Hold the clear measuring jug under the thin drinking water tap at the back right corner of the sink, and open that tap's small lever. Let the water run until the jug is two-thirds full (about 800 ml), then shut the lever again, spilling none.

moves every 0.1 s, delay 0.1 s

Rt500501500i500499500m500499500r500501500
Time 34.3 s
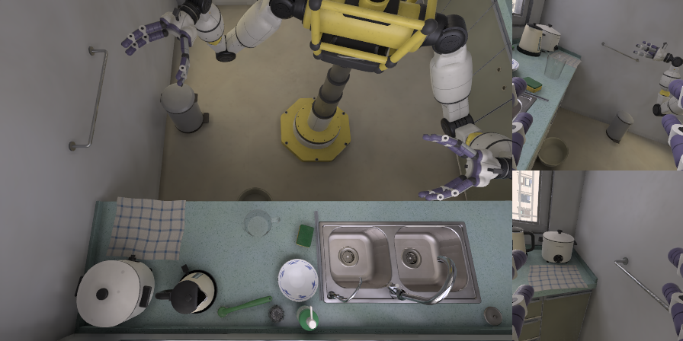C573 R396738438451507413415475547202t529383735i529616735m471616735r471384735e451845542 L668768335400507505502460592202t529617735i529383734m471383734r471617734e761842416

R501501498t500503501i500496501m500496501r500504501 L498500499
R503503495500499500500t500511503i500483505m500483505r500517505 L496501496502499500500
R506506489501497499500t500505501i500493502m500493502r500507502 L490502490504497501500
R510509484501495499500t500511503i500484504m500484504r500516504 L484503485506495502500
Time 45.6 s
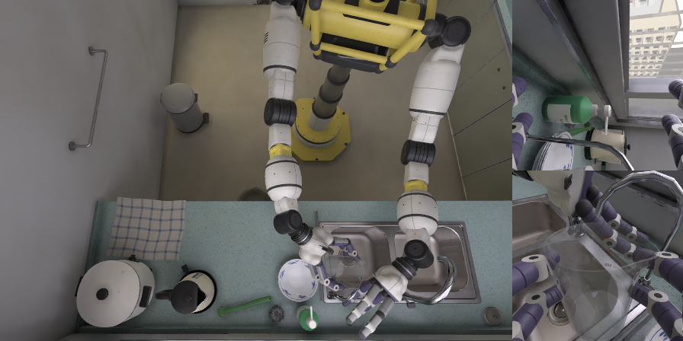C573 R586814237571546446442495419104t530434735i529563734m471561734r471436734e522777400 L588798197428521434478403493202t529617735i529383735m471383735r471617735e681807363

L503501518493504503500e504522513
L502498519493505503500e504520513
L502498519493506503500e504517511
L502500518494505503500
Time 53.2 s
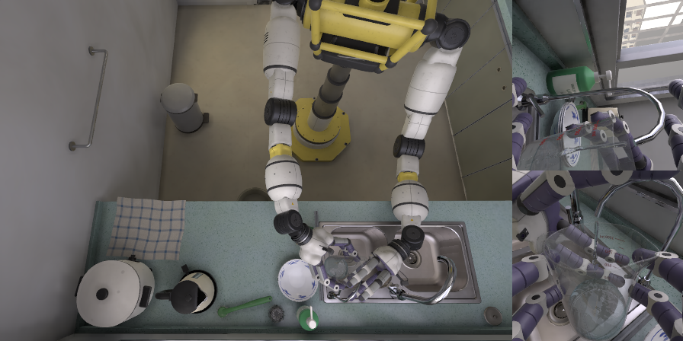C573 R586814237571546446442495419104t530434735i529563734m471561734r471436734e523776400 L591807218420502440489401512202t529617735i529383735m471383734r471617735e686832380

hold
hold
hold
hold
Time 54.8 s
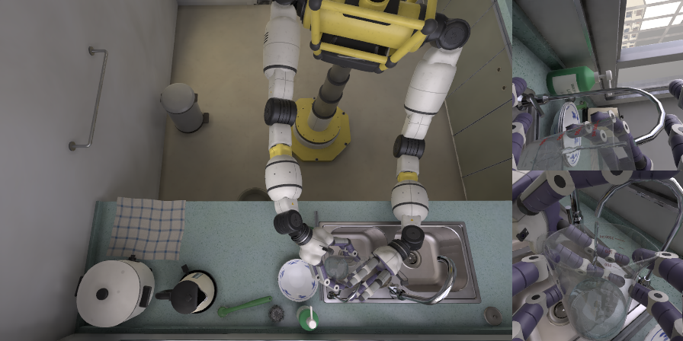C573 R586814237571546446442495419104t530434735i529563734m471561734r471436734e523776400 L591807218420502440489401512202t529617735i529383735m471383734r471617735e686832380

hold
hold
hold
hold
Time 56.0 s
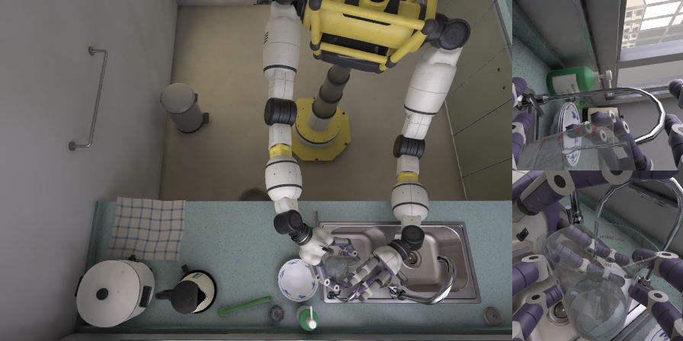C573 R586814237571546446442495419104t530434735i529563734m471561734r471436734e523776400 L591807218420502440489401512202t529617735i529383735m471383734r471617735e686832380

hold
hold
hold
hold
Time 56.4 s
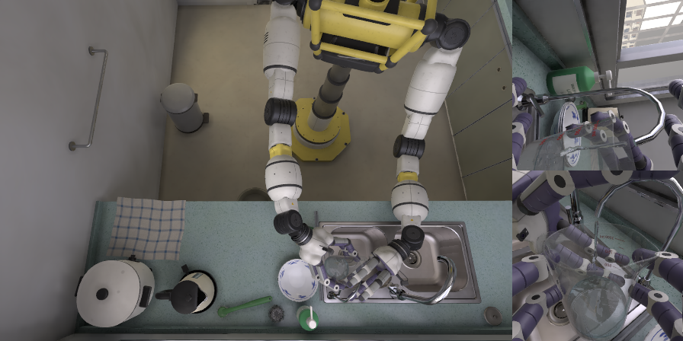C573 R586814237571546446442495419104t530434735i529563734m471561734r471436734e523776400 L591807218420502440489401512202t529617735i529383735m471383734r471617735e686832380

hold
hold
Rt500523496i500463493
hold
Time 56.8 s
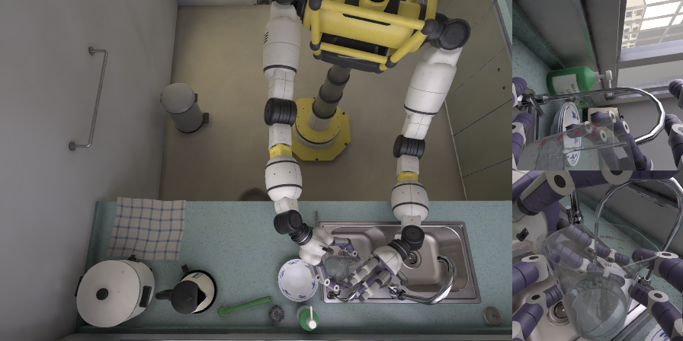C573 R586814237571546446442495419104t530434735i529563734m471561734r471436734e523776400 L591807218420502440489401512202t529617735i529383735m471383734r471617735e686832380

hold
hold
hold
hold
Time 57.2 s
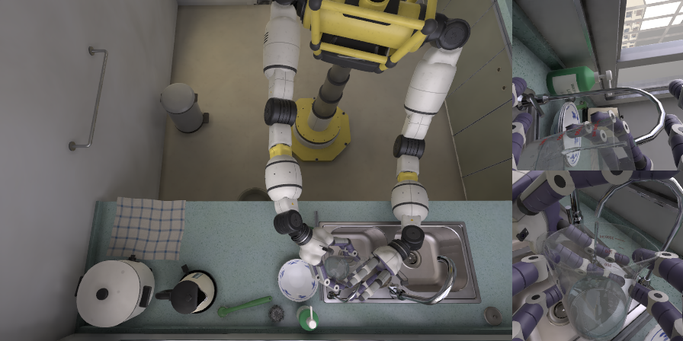C573 R586814237571546446442495419104t529434734i529563734m471561734r471436734e523776400 L591807218420502440489401512202t529617735i529383735m471383734r471617735e686832380

hold
hold
hold
hold
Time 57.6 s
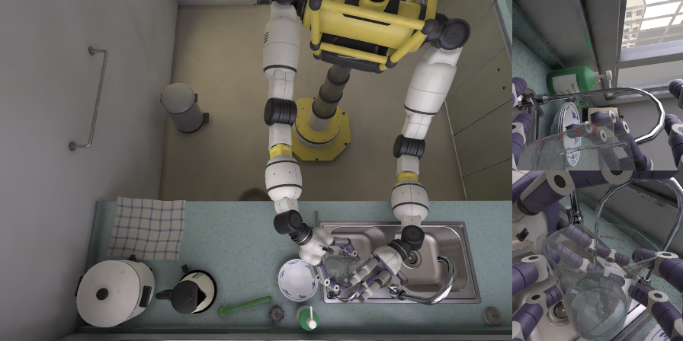C573 R586814237571546446442495419104t529434734i529563734m471561734r471436734e523776400 L591807218420502440489401512202t529617735i529383735m471383734r471617735e686832380

hold
hold
hold
hold
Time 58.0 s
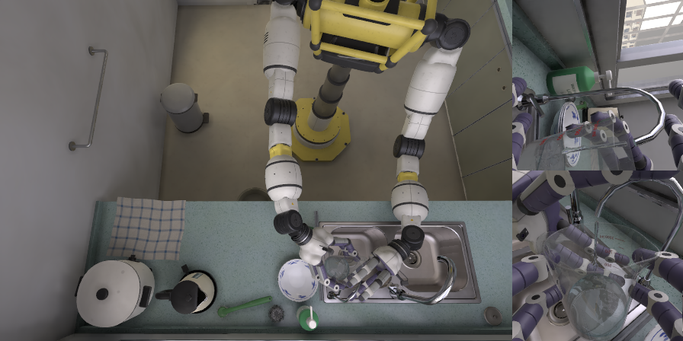C573 R586814237571546446442495419104t529434734i529563734m471561734r471436734e523776400 L591807218420502440489401512202t529617735i529383735m471383734r471617735e686832380

hold
hold
hold
hold
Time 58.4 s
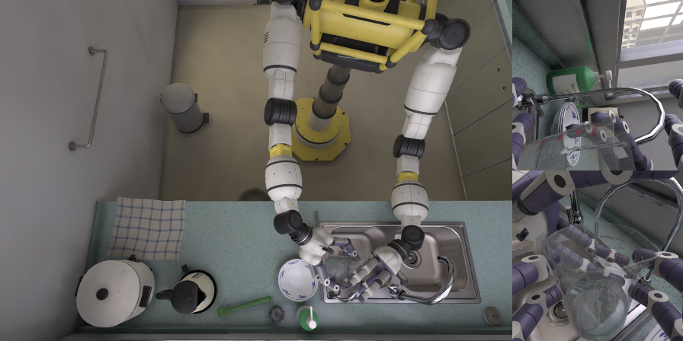C573 R586814237571546446442495419104t529434734i529563734m471561734r471436734e523776400 L591807218420502440489401512202t529617735i529383735m471383734r471617735e686832380

hold
hold
hold
hold
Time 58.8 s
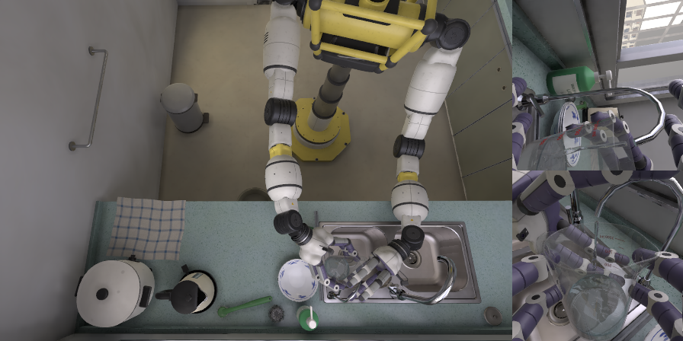C573 R586814237571546446442495419104t529434734i529563734m471561734r471436734e523776400 L591807218420502440489401512202t529617735i529383735m471383734r471617735e686832380

hold
hold
hold
hold
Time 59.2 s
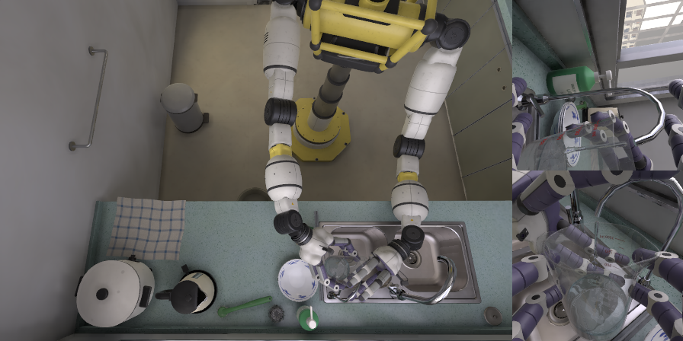C573 R586814237571546446442495419104t529434734i529563734m471561734r471436734e523776400 L591807218420502440489401512202t529617735i529383735m471383734r471617735e686832380

hold
hold
hold
hold
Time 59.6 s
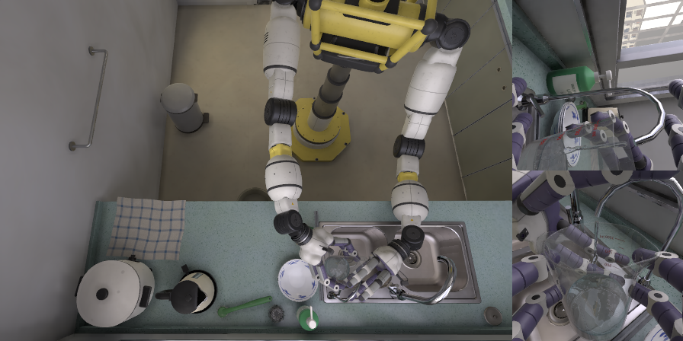C573 R586814237571546446442495419104t529434734i529563734m471561734r471436734e523776400 L591807218420502440489401512202t529617735i529383735m471383734r471617735e686832380

hold
hold
hold
hold
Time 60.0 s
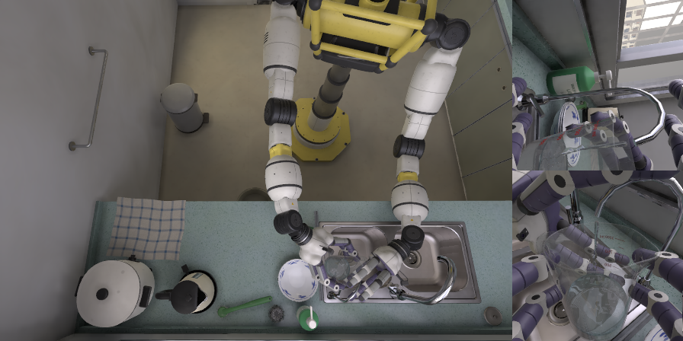C573 R586814237571546446442495419104t529434734i529563734m471561734r471436734e523776400 L591807218420502440489401512202t529617735i529383735m471383734r471617735e686832380

hold
hold
hold
hold
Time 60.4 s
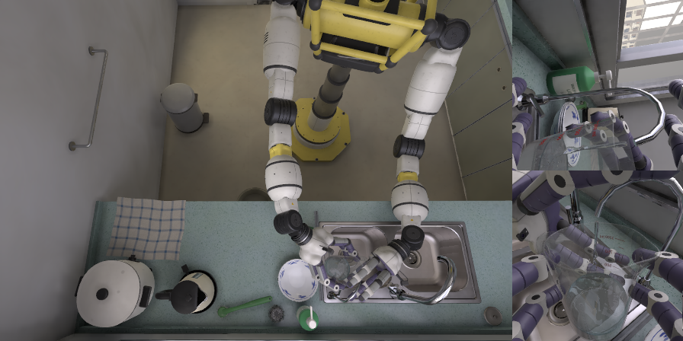C573 R586814237571546446442495419104t529434734i529563734m471561734r471436734e523776400 L591807218420502440489401512202t529617735i529383735m471383734r471617735e686832380

hold
hold
hold
hold
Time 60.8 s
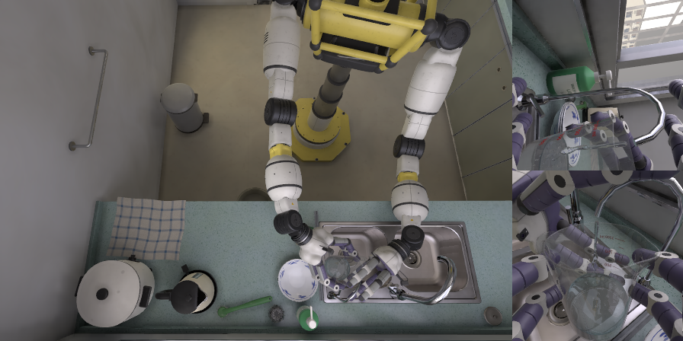C573 R586814237571546446442495419104t529434734i529563734m471561734r471436734e523776400 L591807218420502440489401512202t529617735i529383735m471383734r471617735e686832380

hold
hold
hold
hold
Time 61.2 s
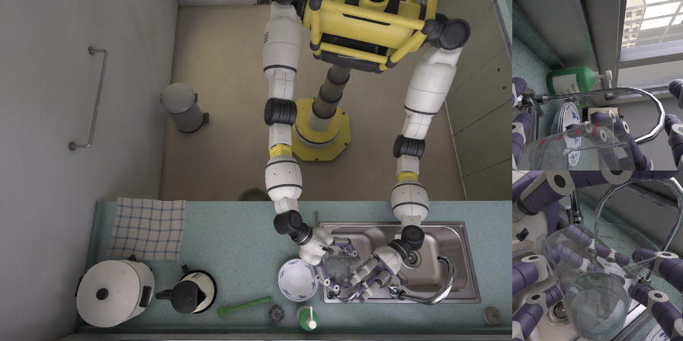C573 R586814237571546446442495419104t529434734i529563734m471561734r471436734e523776400 L591807218420502440489401512202t529617735i529383735m471383734r471617735e686832380

hold
hold
hold
hold
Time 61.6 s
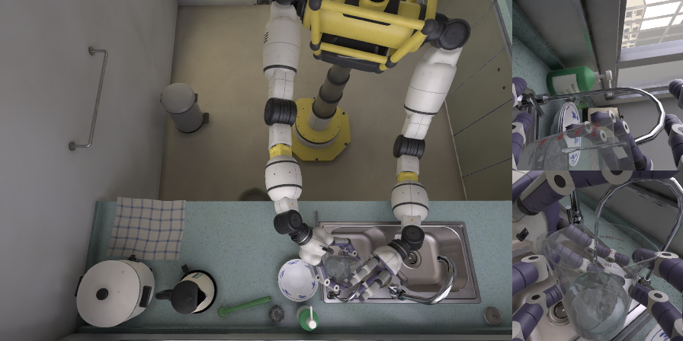C573 R586814237571546446442495419104t529434734i529563734m471561734r471436734e523776400 L591807218420502440489401512202t529617735i529383735m471383734r471617735e686832380

hold
hold
hold
hold
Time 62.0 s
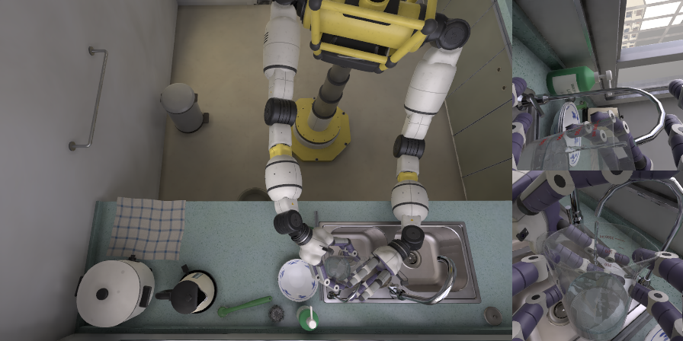C573 R586814237571546446442495419104t529434734i529563734m471561734r471436734e523776400 L591807218420502440489401512202t529617735i529383735m471383734r471617735e686832380

hold
hold
hold
hold
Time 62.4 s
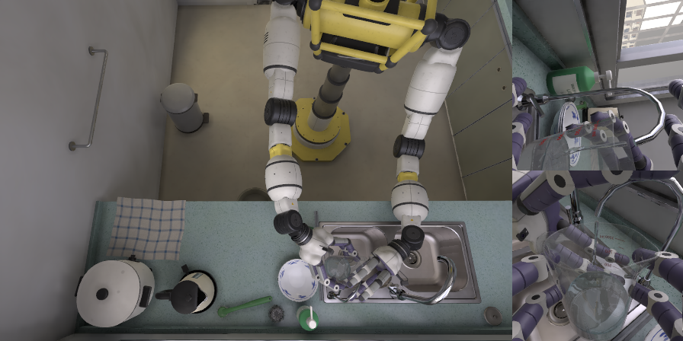C573 R586814237571546446442495419104t529434734i529563734m471561734r471436734e523776400 L591807218420502440489401512202t529617735i529383735m471383734r471617735e686832380

hold
hold
hold
hold
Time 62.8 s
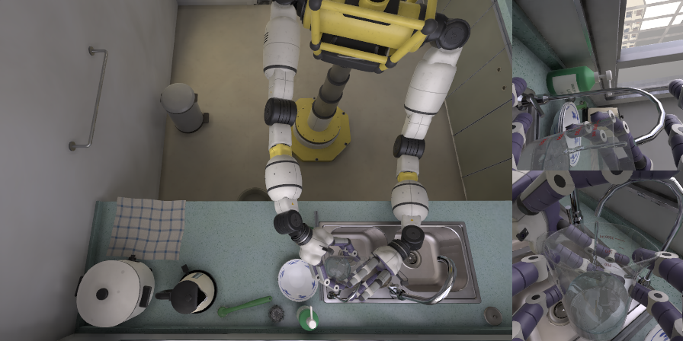C573 R586814237571546446442495419104t529434734i529563734m471561734r471436734e523776400 L591807218420502440489401512202t529617735i529383735m471383734r471617735e686832380

hold
hold
hold
hold
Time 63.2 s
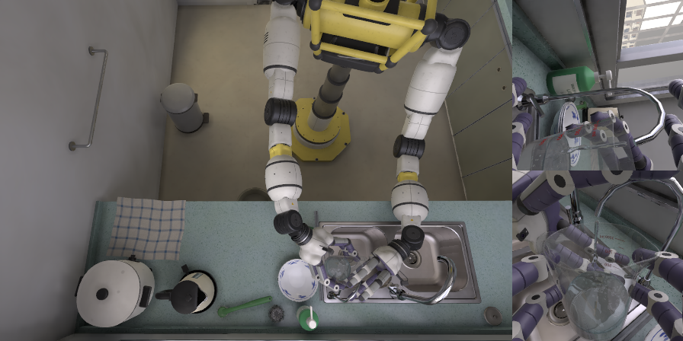C573 R586814237571546446442495419104t529434734i529563734m471561734r471436734e523776400 L591807218420502440489401512202t529617735i529383735m471383734r471617735e686832380

hold
hold
hold
hold
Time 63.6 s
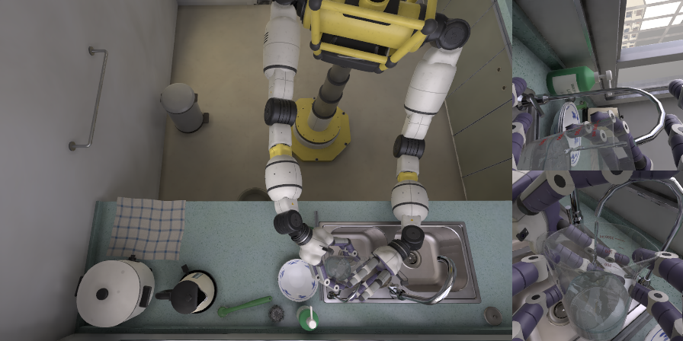C573 R586814237571546446442495419104t529434734i529563734m471561734r471436734e523776400 L591807218420502440489401512202t529617735i529383735m471383734r471617735e686832380

hold
hold
hold
hold
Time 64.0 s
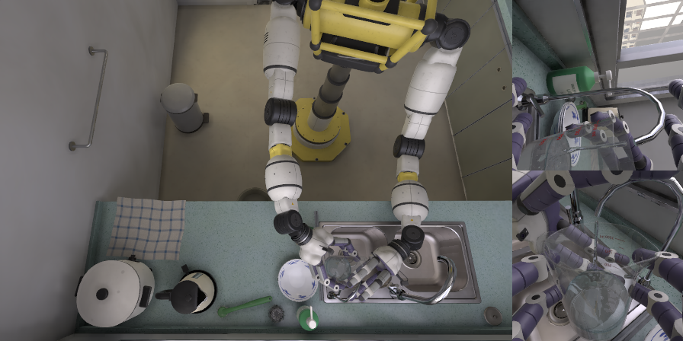C573 R586814237571546446442495419104t529434734i529563734m471561734r471436734e523776400 L591807218420502440489401512202t529617735i529383735m471383734r471617735e686832380

hold
hold
hold
hold
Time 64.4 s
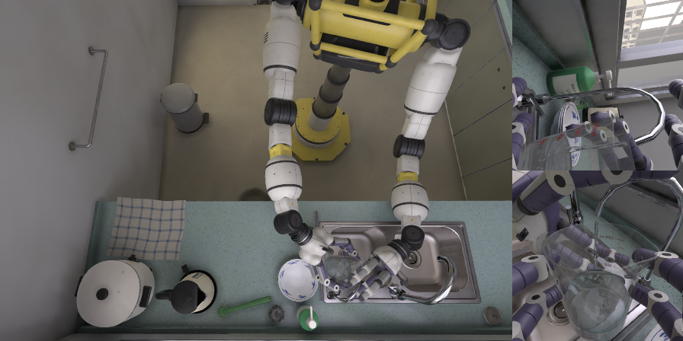C573 R586814237571546446442495419104t529434734i529563734m471561734r471436734e523776400 L591807218420502440489401512202t529617735i529383735m471383734r471617735e686832380

hold
hold
hold
hold
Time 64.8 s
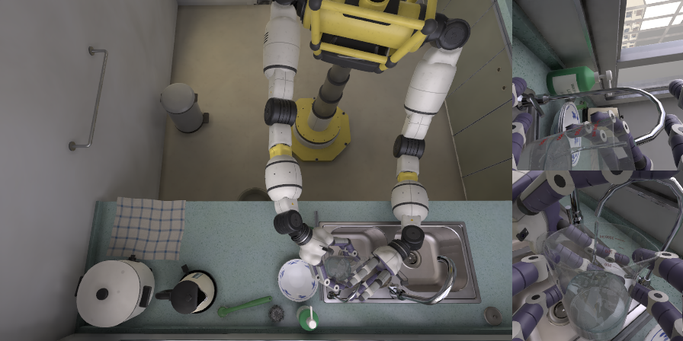C573 R586814237571546446442495419104t529434734i529563734m471561734r471436734e523776400 L591807218420502440489401512202t529617735i529383735m471383734r471617735e686832380

hold
hold
hold
hold
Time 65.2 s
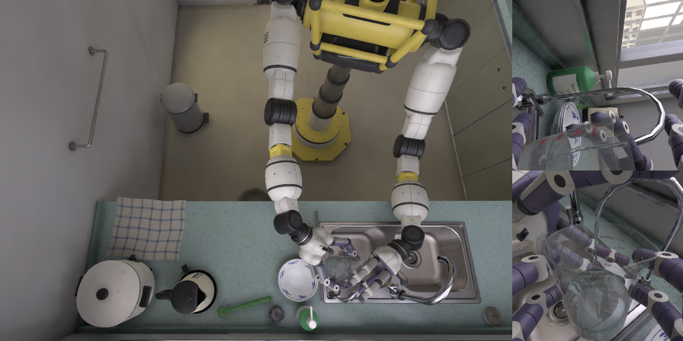C573 R586814237571546446442495419104t529434734i529563734m471561734r471436734e523776400 L591807218420502440489401512202t529617735i529383735m471383734r471617735e686832380

hold
hold
hold
hold
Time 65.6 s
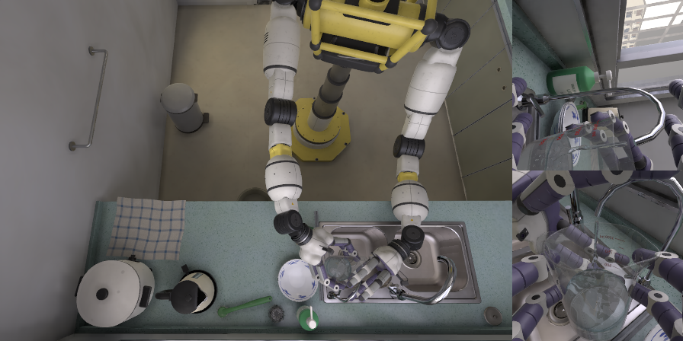C573 R586814237571546446442495419104t529434734i529563734m471561734r471436734e523776400 L591807218420502440489401512202t529617735i529383735m471383734r471617735e686832380

hold
hold
hold
hold
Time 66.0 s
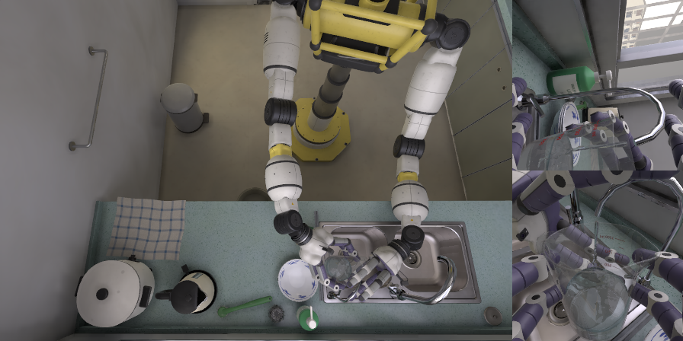C573 R586814237571546446442495419104t529434734i529563734m471561734r471436734e523776400 L591807218420502440489401512202t529617735i529383735m471383734r471617735e686832380

hold
hold
hold
hold
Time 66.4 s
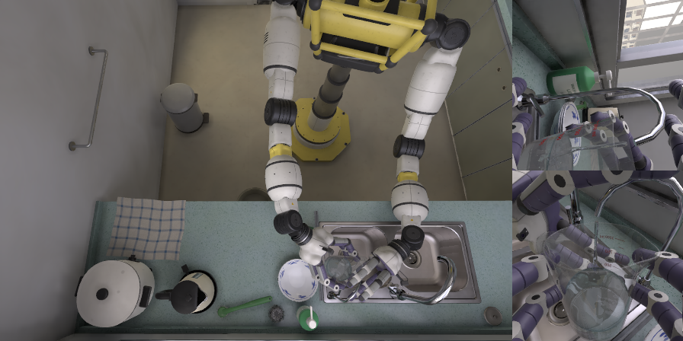C573 R586814237571546446442495419104t529434734i529563734m471561734r471436734e523776400 L591807218420502440489401512202t529617735i529383735m471383734r471617735e686832380

hold
hold
hold
hold
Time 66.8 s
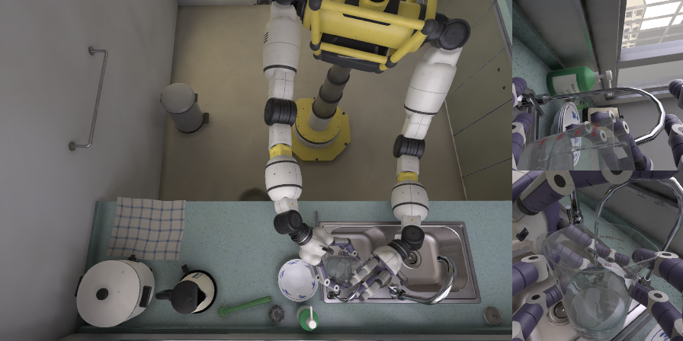C573 R586814237571546446442495419104t529434734i529563734m471561734r471436734e523776400 L591807218420502440489401512202t529617735i529383735m471383734r471617735e686832380

hold
hold
hold
hold
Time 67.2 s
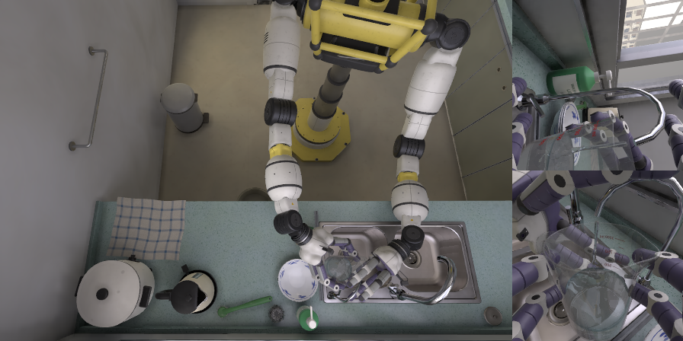C573 R586814237571546446442495419104t529434734i529563734m471561734r471436734e523776400 L591807218420502440489401512202t529617735i529383735m471383734r471617735e686832380

hold
hold
hold
hold
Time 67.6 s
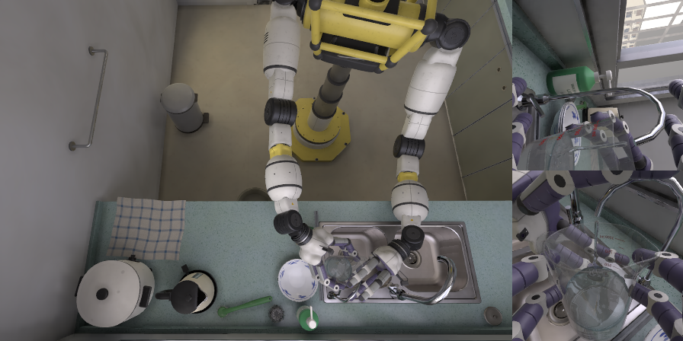C573 R586814237571546446442495419104t529434734i529563734m471561734r471436734e523776400 L591807218420502440489401512202t529617735i529383735m471383734r471617735e686832380

hold
hold
hold
hold
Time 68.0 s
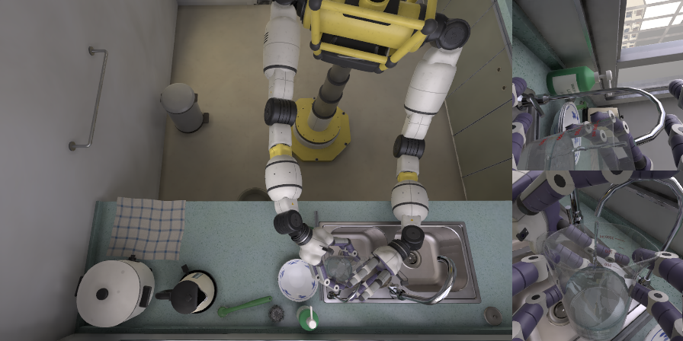C573 R586814237571546446442495419104t529434734i529563734m471561734r471436734e523776400 L591807218420502440489401512202t529617735i529383735m471383734r471617735e686832380

hold
hold
hold
hold
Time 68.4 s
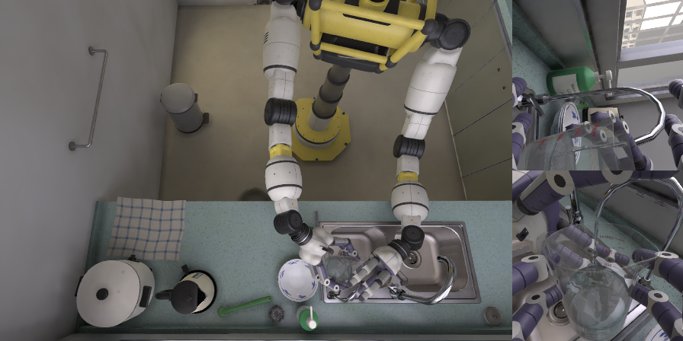C573 R586814237571546446442495419104t529434734i529563734m471561734r471436734e523776400 L591807218420502440489401512202t529617735i529383735m471383734r471617735e686832380

hold
hold
hold
hold
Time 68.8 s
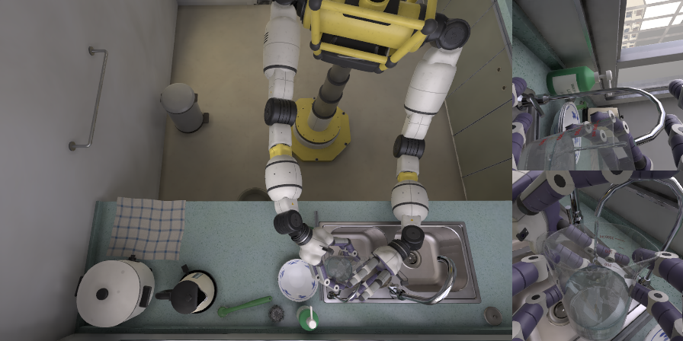C573 R586814237571546446442495419104t529434734i529563734m471561734r471436734e523776400 L591807218420502440489401512202t529617735i529383735m471383734r471617735e686832380

hold
hold
hold
hold
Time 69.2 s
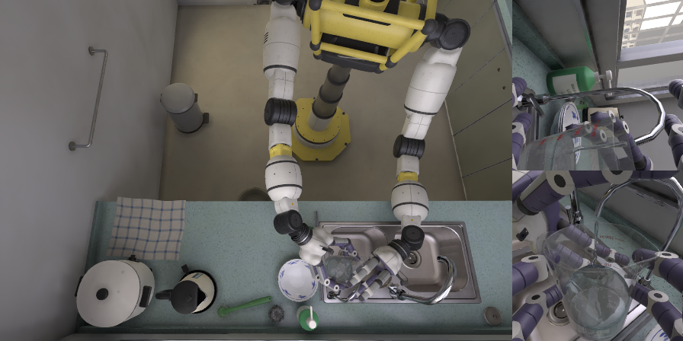C573 R586814237571546446442495419104t529434734i529563734m471561734r471436734e523776400 L591807218420502440489401512202t529617735i529383735m471383734r471617735e686832380

hold
hold
hold
hold
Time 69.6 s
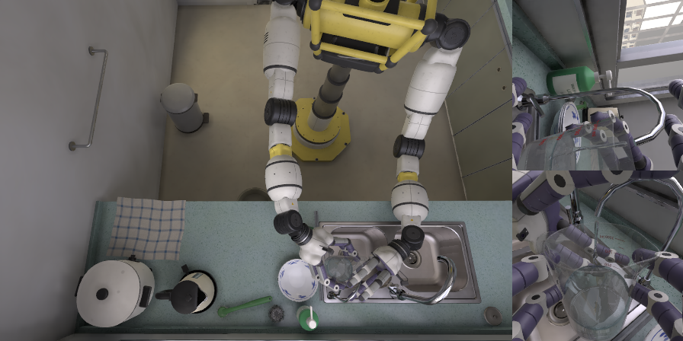C573 R586814237571546446442495419104t529434734i529563734m471561734r471436734e523776400 L591807218420502440489401512202t529617735i529383735m471383734r471617735e686832380

hold
hold
hold
hold
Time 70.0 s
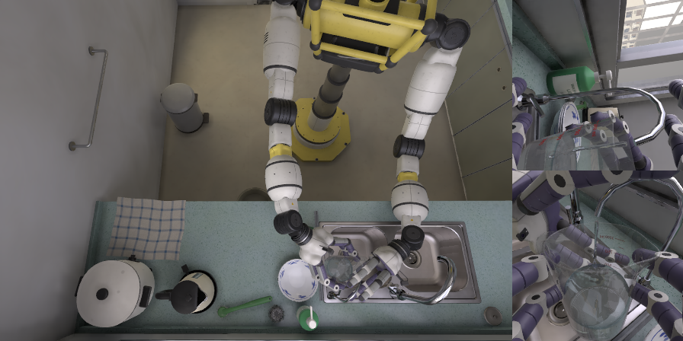C573 R586814237571546446442495419104t529434734i529563734m471561734r471436734e523776400 L591807218420502440489401512202t529617735i529383735m471383734r471617735e686832380

hold
hold
hold
hold
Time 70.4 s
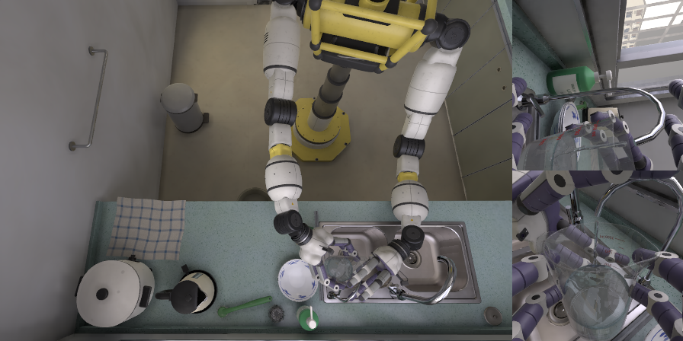C573 R586814237571546446442495419104t529434734i529563734m471561734r471436734e523776400 L591807218420502440489401512202t529617735i529383735m471383734r471617735e686832380

hold
hold
hold
hold
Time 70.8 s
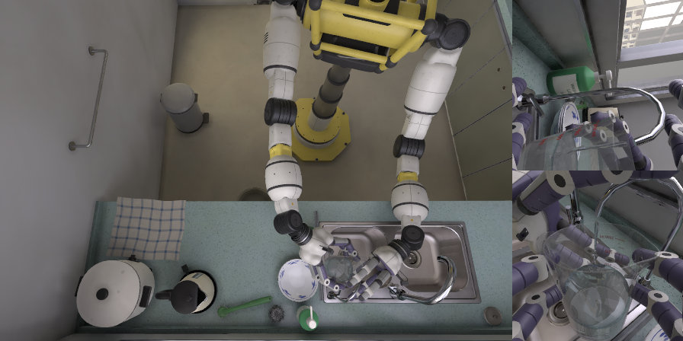C573 R586814237571546446442495419104t529434734i529563734m471561734r471436734e523776400 L591807218420502440489401512202t529617735i529383735m471383734r471617735e686832380

hold
hold
hold
hold
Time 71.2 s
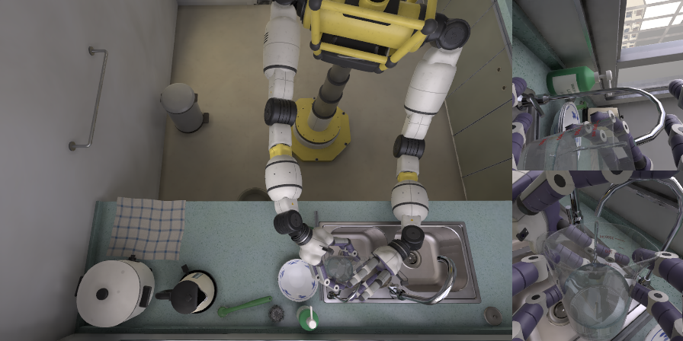C573 R586814237571546446442495419104t529434734i529563734m471561734r471436734e523776400 L591807218420502440489401512202t529617735i529383735m471383734r471617735e686832380

hold
hold
hold
hold
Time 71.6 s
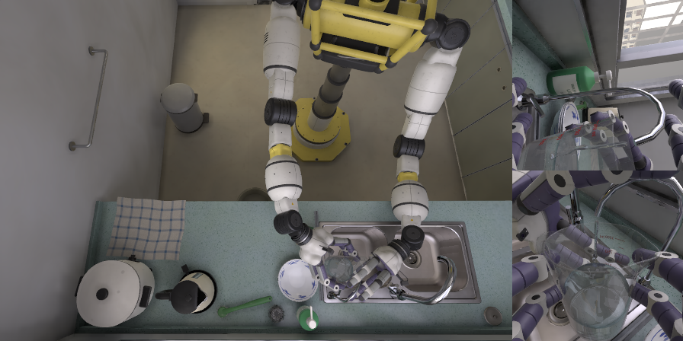C573 R586814237571546446442495419104t529434734i529563734m471561734r471436734e523776400 L591807218420502440489401512202t529617735i529383735m471383734r471617735e686832380

hold
hold
hold
hold
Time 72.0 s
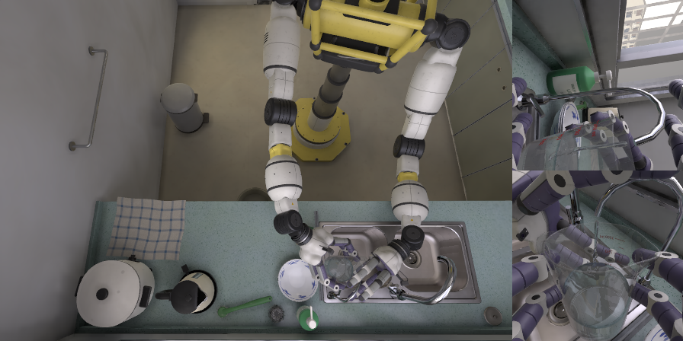C573 R586814237571546446442495419104t529434734i529563734m471561734r471436734e523776400 L591807218420502440489401512202t529617735i529383735m471383734r471617735e686832380

hold
hold
hold
hold
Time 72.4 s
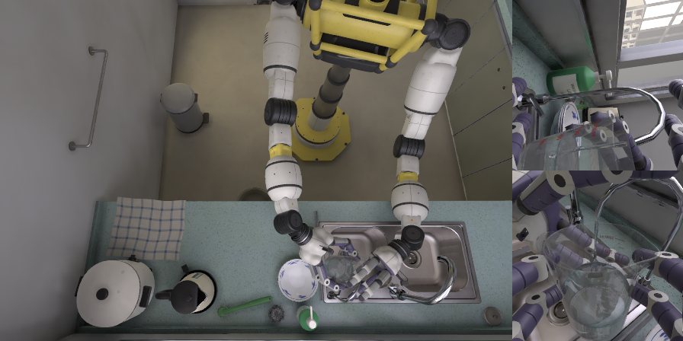C573 R586814237571546446442495419104t529434734i529563734m471561734r471436734e523776400 L591807218420502440489401512202t529617735i529383735m471383734r471617735e686832380

hold
hold
hold
hold
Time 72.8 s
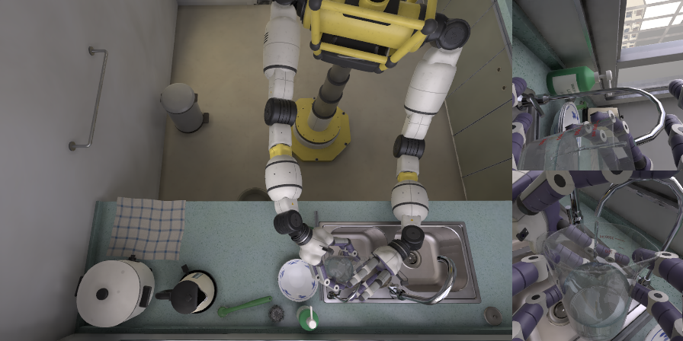C573 R586814237571546446442495419104t529434734i529563734m471561734r471436734e523776400 L591807218420502440489401512202t529617735i529383735m471383734r471617735e686832380

hold
hold
hold
hold
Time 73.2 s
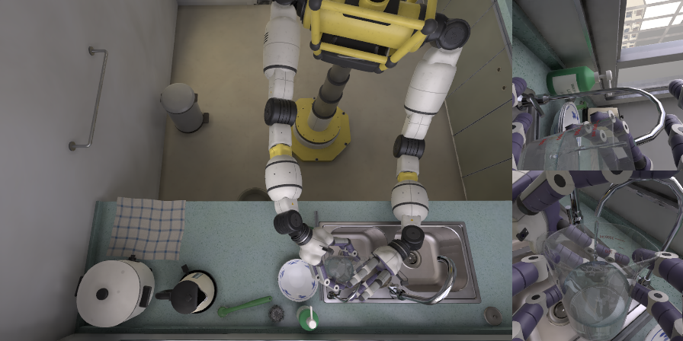C573 R586814237571546446442495419104t529434734i529563734m471561734r471436734e523776400 L591807218420502440489401512202t529617735i529383735m471383734r471617735e686832380

hold
hold
hold
hold
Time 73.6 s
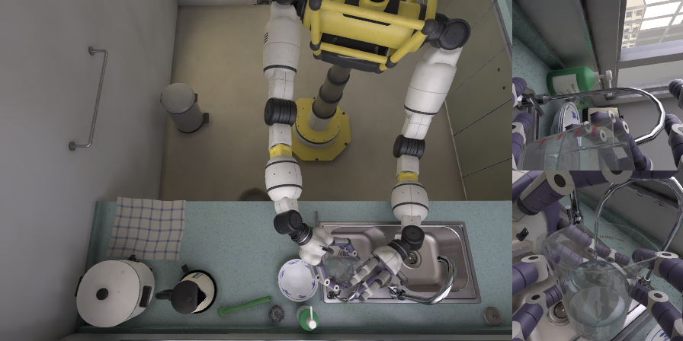C573 R586814237571546446442495419104t529434734i529563734m471561734r471436734e523776400 L591807218420502440489401512202t529617735i529383735m471383734r471617735e686832380

hold
hold
hold
hold
